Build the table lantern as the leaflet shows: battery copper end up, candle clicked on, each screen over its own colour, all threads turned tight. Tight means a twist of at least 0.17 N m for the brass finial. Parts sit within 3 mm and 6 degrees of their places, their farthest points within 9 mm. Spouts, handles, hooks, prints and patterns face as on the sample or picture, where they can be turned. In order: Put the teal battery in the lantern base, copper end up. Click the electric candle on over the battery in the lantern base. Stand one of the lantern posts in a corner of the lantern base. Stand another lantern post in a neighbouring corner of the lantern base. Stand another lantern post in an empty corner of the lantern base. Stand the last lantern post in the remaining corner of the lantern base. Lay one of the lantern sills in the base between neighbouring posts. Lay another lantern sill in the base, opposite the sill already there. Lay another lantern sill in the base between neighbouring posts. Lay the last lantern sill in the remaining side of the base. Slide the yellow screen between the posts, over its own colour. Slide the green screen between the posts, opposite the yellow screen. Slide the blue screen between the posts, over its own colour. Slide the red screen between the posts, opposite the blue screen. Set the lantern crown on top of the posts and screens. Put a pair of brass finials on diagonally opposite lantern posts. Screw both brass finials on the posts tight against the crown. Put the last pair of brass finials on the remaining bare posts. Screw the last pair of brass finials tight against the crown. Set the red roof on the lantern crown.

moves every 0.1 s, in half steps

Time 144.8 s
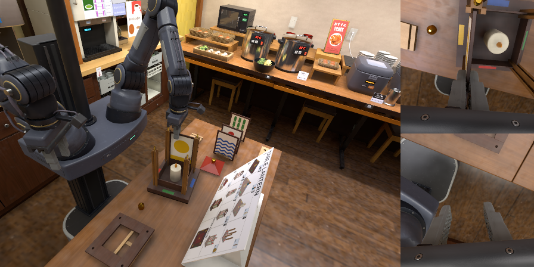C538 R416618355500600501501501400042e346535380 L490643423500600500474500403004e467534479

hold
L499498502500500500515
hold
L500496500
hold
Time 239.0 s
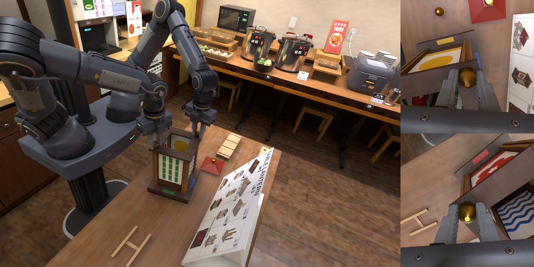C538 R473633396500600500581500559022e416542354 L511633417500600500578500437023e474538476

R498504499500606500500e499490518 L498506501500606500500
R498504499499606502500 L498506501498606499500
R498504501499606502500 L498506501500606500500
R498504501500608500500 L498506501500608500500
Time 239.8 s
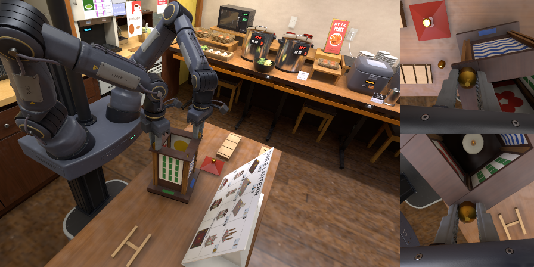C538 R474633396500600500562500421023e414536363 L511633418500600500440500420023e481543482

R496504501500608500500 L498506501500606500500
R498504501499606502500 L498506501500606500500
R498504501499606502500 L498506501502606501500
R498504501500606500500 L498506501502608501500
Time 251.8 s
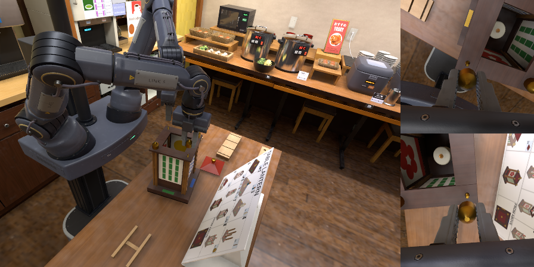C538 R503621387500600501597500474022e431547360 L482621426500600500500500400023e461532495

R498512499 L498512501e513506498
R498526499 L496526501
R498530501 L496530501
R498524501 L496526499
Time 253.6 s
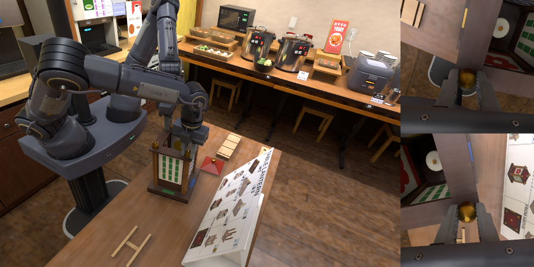C538 R503633388500600501589500455022e434550360 L481633426501600500480500402023e467535492

R498504499500602500500 L499506502500602500500
R498504499500606500500 L498506501502606501500
R498504499500608500500 L498506501502608501500e527516508
R498504499500608500500 L498506501500608500500
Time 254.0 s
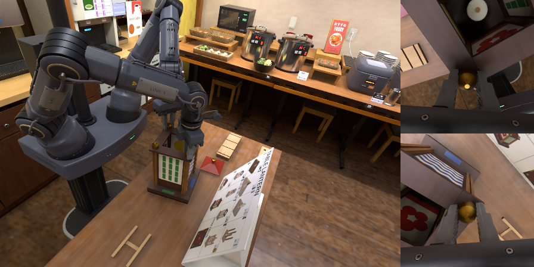C538 R503633388500600500534500406022e433547365 L481633426500600500418500443023e471537493

R498504499500606500500e500492521 L497506503500606500500
R498504499500608500500 L497506503502608501500
R498504499500606500500 L498506501502606501500
R498504499500608500500 L498506501502606501500
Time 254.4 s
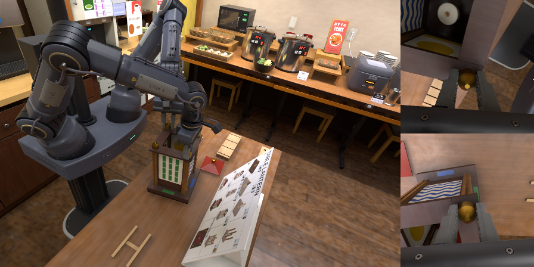C538 R504633388500600500459500409022e433544370 L481633426500600500401500516023e474540495

R498504499500606500500 L497506503500606500500e530522511
R498504499500608500500 L497506503500608500500
R498504499500606500500 L499506502500606500500
R498504499500606500500 L498506501502608501500
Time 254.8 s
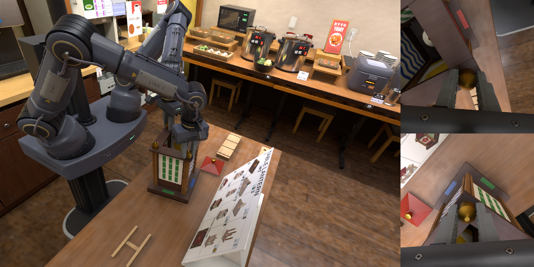C538 R504633388500600500407500463022e433542376 L481633426500600500441500580023e480544498

R498504499500608500500 L498506501502608501500
R498504499500608500500 L498506501500606500500e535534510
R498504499500608500500 L497506503500606500500
R498504499500608500500 L497504503500608500500
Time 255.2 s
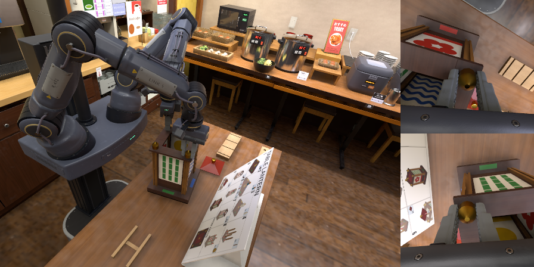C538 R504633388500600500408500539022e433541383 L481633426500600500514500599023e486549500

R496504499500608500500 L498504501502608501500
R496504499500604500500 L498504501502606501500e538544505
R496504499500604500500 L498504501500606500500
R496504501500600500510e503500526 L498504501500600500510
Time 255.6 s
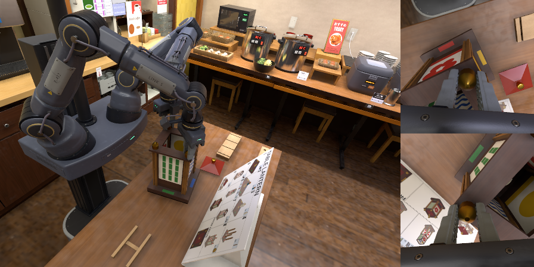C538 R504633388500600500460500592022e433541390 L481633426500600500578500562023e493557501

R496500501500564500509 L498502501500562500508
R498498499500528500500 L498500501500526500500
hold
R498498501500492500500 L498500501500494500500
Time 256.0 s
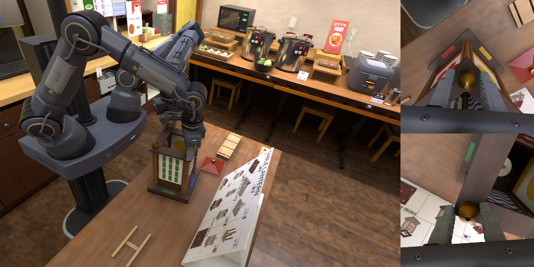C538 R504633388500600500479500598031e433541392 L481633426500600500589500546031e495560502

R496498501500452500500 L498498499500454500500
R496498499501412498500 L498498499502412501500
R496498499501390498500 L496498499500390500500e471462494
R498500499500386500500 L496498499500384500500
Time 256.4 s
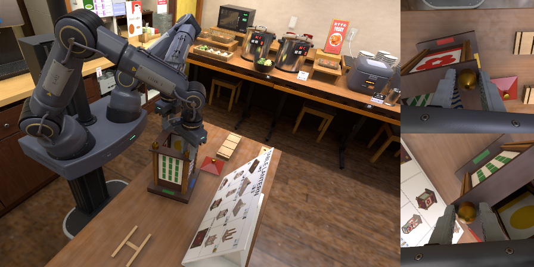C538 R503633388500600500425500566031e432540387 L481633426500600500544500590031e490554501

R498500499500386500500 L498500501500386500500
R498498499500386500500 L498500499500386500500
R496498499500388500500 L498498499500388500500
R498498499500386500500 L498498499502386501500e472476488
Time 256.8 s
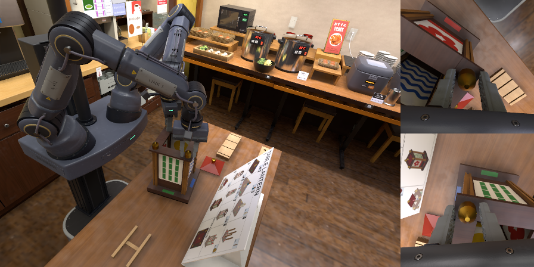C538 R503633387500600500401500488031e432541380 L481633426500600500463500593031e483546499

R498500499500386500500 L498498499502386501500
R498500499500386500500 L498500501500386500500
R498498501500386500500 L498498501501386498500
R498498501500386500500 L498498501500386500500e481482488
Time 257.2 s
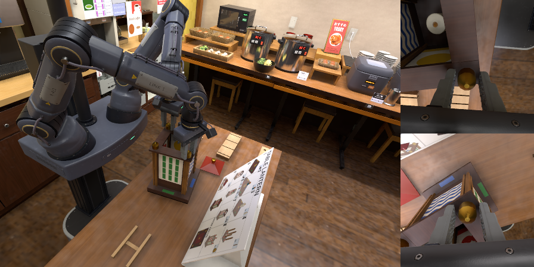C538 R504633388500600500443500418031e433543374 L481633426500600500406500534031e476541497

R498500499500384500500 L498498499500384500500
R498500499500388500500 L498500499500388500500
R498500501500386500500 L498500499500386500500
R498498501500386500500 L498498501500386500500
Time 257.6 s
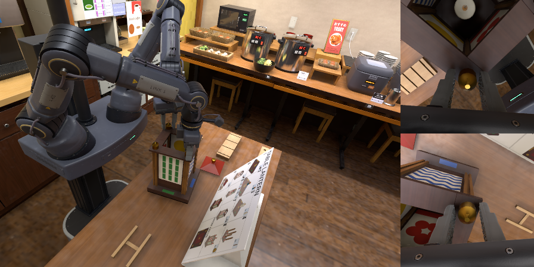C538 R504633388500600500522500402031e433545367 L481633426500600500411500454031e472538494

R498500499500388500500e505520468 L498498501500388500500
R498500499500386500500 L498500501500386500500
R496498499500386500500 L498500499500386500500e490494491
R498498501500386500500 L498498499500386500500
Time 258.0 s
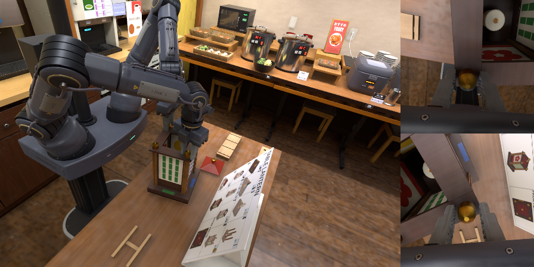C538 R503633387500600500587500451031e434549361 L481633426500600500475500403031e468535493

R498500501500386500500 L498498499500386500500
R498500501500388500500 L498498501500388500500
R498498499501386498500 L498500501500386500500
R498498499501386498500 L498500501500386500500
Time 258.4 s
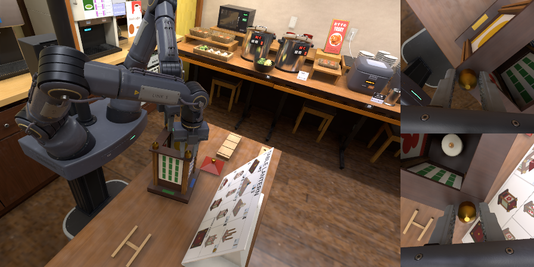C538 R504633387500600500595500532031e435553356 L481633426500600500555500417031e464533491

R498500499500386500500 L498498499500386500500
R498500501500386500500e509526476 L498498499500386500500
R498498501500386500500 L498500499500386500500
R498498501500396500488 L498500501500394500488e495498494
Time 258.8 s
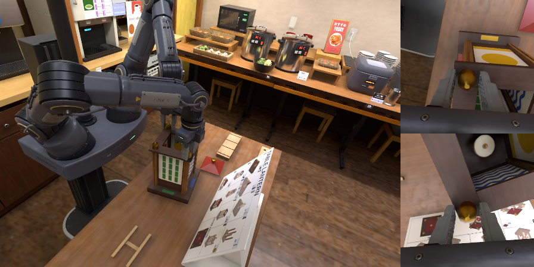C538 R503633387500600500541500591031e436557351 L481633426500600500599500484031e461532488

R498498501500432500500 L498498501500432500500
R498500501500472500500 L498498501500474500500
R498500499
hold
hold
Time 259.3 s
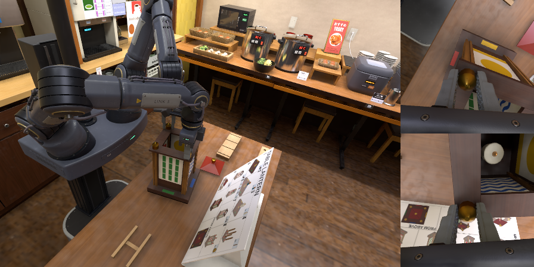C538 R504633388500600500520500598023e437559350 L481633426500600500600500505024e461532488

R498500499501502498495 L498500501500500500495
hold
R498500499500500500500
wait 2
R498502501 L498504499
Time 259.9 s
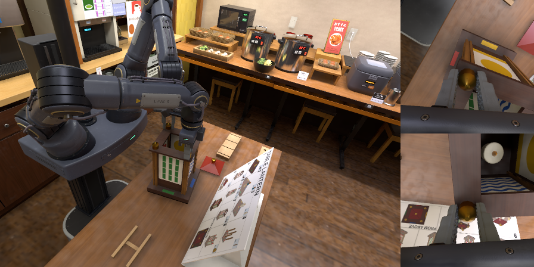C538 R504633388500600500521500598023e436559350 L481633426500600500600500505024e461532489

R498504501500508500500 L498506499500508500500
R498506501500546500500 L498508501500546500500
R498506499500588500500 L498508501500588500500
R498506499500608500500 L498508501500608500500
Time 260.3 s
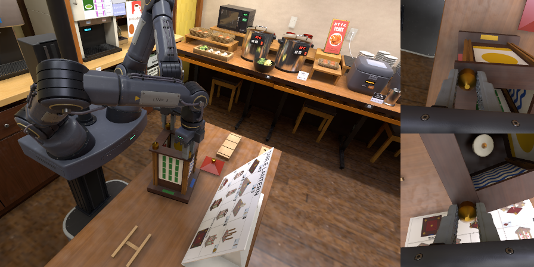C538 R503633388500600500559499580023e436557351 L481633426500600500593500463024e462532489

R498506499500616500500e499484518 L498506501500614500500
R498504501499614502500 L498506501500614500500
R498504501499616502500 L499506502502618501500
R498504501500614500500 L498506501502616501500
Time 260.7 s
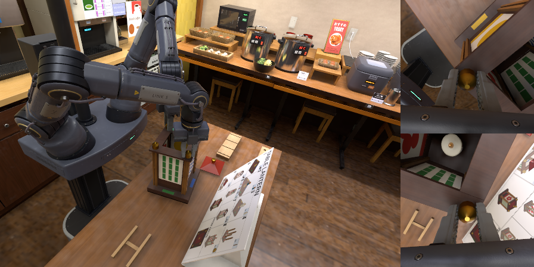C538 R504633388500600500599500511023e435553356 L481633426500600500536500407024e465533490

R498504499500616500500 L497506503500616500500e522514509
R498504499500618500500 L497506503500616500500
R498504501500618500500 L499506502500616500500
R498504501500616500500 L498506501500616500500
